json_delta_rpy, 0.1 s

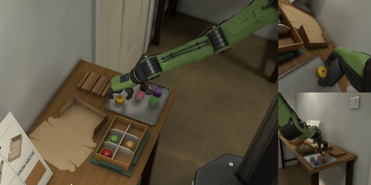R 478 -450 830, -10 -15 -98, 84 -55 -1, 30, tips 15 16 124, 15 78 125, 6 44 74, -10 40 66. Base. Camera 1089 436 2074, -42 -52 -75, -83 54 8

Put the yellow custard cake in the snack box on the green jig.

{"arm": {"grip": 0.25, "thumb": {"thumb_x": 0.0, "thumb_y": 2.6, "thumb_z": 0.0}, "index": {"index_x": 0.0, "index_y": -2.5, "index_z": 0.0}}}
